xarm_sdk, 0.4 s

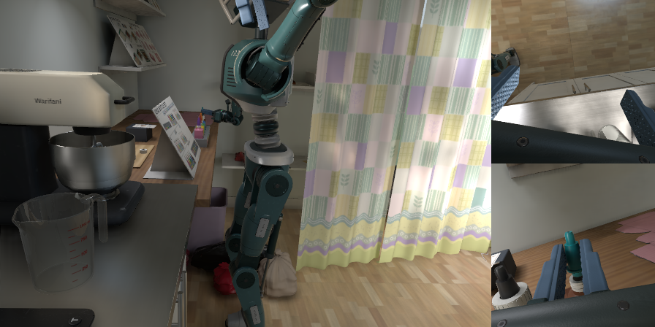R 208 -758 989, 90 -42 13, -42 -91 -1, 16. L 143 607 1384, -29 13 -95, 42 91 0, 110. Base. Camera 258 1333 1321, -14 -94 -30, -99 13 5
right.set_servo_cartesian([207.7, -757.6, 988.9, -3.4, -82.6, 158.3])
right.set_gripper_position(126)
left.set_servo_cartesian([143.4, 607.1, 1383.8, -180.0, -18.4, 155.2])
left.set_gripper_position(850)
base.move(0.0, 0.0, 0.0)

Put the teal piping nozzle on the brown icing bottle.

right.set_servo_cartesian([207.1, -758.1, 982.4, -3.6, -82.6, 158.5])
right.set_gripper_position(60)
